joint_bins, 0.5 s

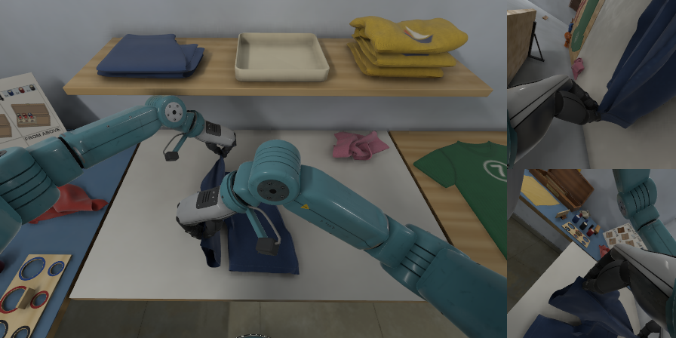R joints 45 9 -58 115 -128 78 172, 326 100 181, 1 13 -99, 7 99 13, 0, tips 13 39 125, 18 52 126, 4 53 126. L joints 72 25 -77 65 89 -46 -60, 610 89 116, 33 3 -94, -11 99 -1, 0, tips 13 -38 125, 23 -49 125, 3 -50 126. Torso joints 353. Base. Head 0 50. Camera 129 1 605, 65 0 -76, 0 -100 0

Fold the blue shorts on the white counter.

80 153 168 166 115 138 113 0 128 128 128 128 128 128 128 128 128 133 109 115 123 107 130 149 0 128 128 128 128 128 128 128 128 128 128 128 128 128 128 128
